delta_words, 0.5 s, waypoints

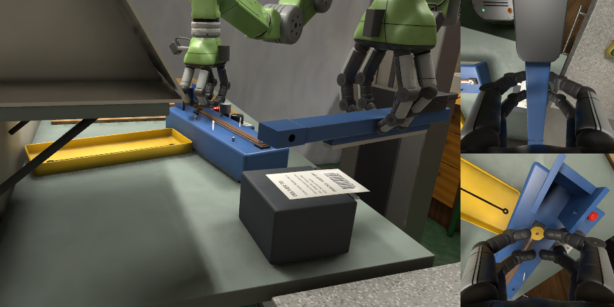R -43 214 857, 3 100 -2, 48 0 88, 17, tips 19 -16 131, 18 17 129, -18 10 129, -18 -10 129. L 203 131 518, 0 100 0, 52 0 -86, 29, tips 18 22 146, 18 -23 146, -18 -23 146, -18 22 146. Base. Camera 292, 2 35 94, 100 -5 0

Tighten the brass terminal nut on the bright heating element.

R left 13 down 1 near 9 cw 55 close 4t500502500i500499500m500499499r500503498 L up 1 tipaway 0 close 15t500467483i501546472m501545472r501454471 B501500500
